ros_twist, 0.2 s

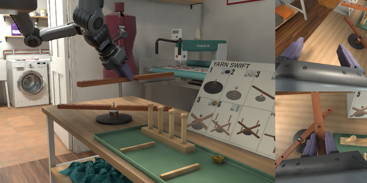R 338 -389 210, 66 15 -73, 23 -97 0, 25. L 538 83 286, 40 -72 -56, -90 -43 -9, 94. Base. Camera -206 -1304 331, 54 83 -17, 84 -54 0

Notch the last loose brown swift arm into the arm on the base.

right_twist: {linear: {x: 0.015, y: 0.114, z: -0.097}, angular: {x: -0.01, y: 0.00, z: 0.70}}
right_gripper: {position: 0.000}
left_twist: {linear: {x: 0.000, y: 0.000, z: 0.000}, angular: {x: 0.00, y: 0.00, z: 0.00}}
left_gripper: {position: 0.094}
cmd_vel: {linear: {x: 0.000, y: 0.000}, angular: {z: 0.00}}
